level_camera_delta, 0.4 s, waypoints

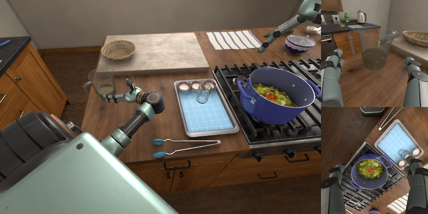R 350 234 373, 0 100 0, -78 0 63, 126, tips 0 -75 146, 12 74 147, -12 74 147. L -210 535 562, -81 19 56, 57 0 82, 126, tips 0 75 145, 12 -74 147, -12 -74 147. Camera 644, 0 77 64, 100 0 0

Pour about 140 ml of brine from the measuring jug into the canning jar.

R500500500500500500500 L491506509
